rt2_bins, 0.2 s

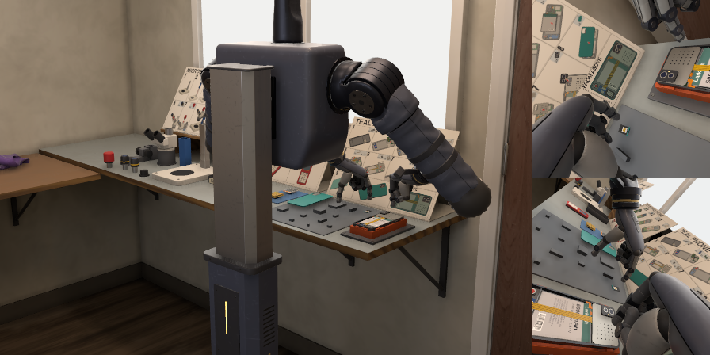R 504 -28 905, 12 30 -95, 39 86 32, 0, tips 21 44 80, 17 48 124, 6 43 74, -10 40 66, -22 39 60. L 539 137 882, 8 7 -99, -80 60 -2, 59, tips 15 4 124, 15 -97 125, 6 -43 75, -10 -40 67, -21 -39 60. Base. Camera -1155 -1012 1479, 72 65 -25, 67 -75 -1

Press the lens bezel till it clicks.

0 140 152 114 128 128 128 255 128 128 128 128 128 128 128 128 128 128 128 128 128 128 128 132 167 125 139 121 77 97 128 128 128 128 128 128 128 128 128 128 128 128 128 128 127 128 128 128
